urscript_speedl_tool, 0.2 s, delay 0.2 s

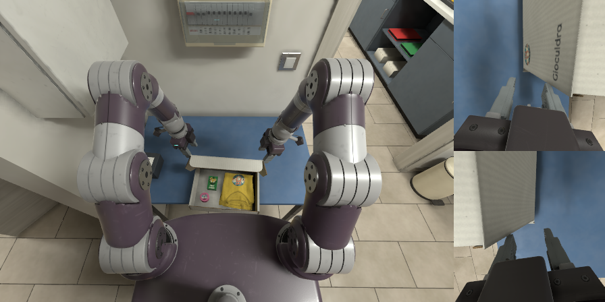R 154 693 414, -21 98 2, -12 -4 99, 50. L -150 691 437, 20 98 -1, -26 4 -96, 47. Base. Head 0 58. Camera 915, 0 85 53, 100 0 0

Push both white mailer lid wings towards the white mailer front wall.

speedl(in_tool([-0.014, 0.008, -0.017, 0.00, 0.00, -0.30]), a=5) # right
rq_move(108) # right
speedl(in_tool([-0.013, -0.008, -0.017, 0.00, 0.00, 0.31]), a=5) # left
rq_move(109) # left
set_base([0.000, 0.000, 0.00])
set_head([0.00, 0.00])
